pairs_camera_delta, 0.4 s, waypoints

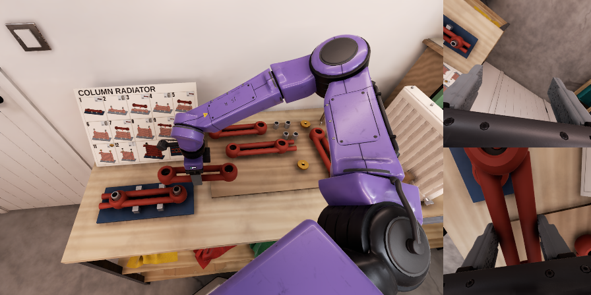R -77 83 668, 1 62 78, -5 -78 62, 56. L -540 87 230, 0 62 78, -84 43 -34, 94. Base. Head -33 52. Camera 695, 0 -62 -79

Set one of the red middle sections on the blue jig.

R: position x=-141 y=+27 z=-24 rotation rx=+0.2 ry=-2.1 rz=-1.4 grip=-12 | L: position x=+0 y=+1 z=+0 rotation rx=+0.1 ry=+0.1 rz=-0.1 | base forward=+0 left=+0 turn_left=+0.0 | head pan=+0.1 tilt=+0.0
